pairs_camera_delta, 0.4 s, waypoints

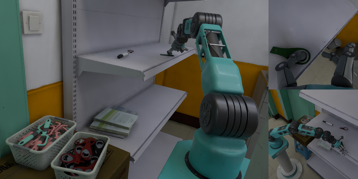R 257 -237 1280, -7 34 94, 90 -39 21, 38, tips 0 -26 107, 19 83 111, 0 26 109, -19 86 108. Camera 1299, 10 -94 -34

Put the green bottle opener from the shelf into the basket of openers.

position x=-35 y=+20 z=-51 rotation rx=-3.4 ry=-0.2 rz=-0.6 grip=+4 thumb thumb_x=+0 thumb_y=-4 thumb_z=+1 index index_x=+0 index_y=+2 index_z=-3 middle middle_x=+0 middle_y=+0 middle_z=+0 ring ring_x=+0 ring_y=-1 ring_z=+1
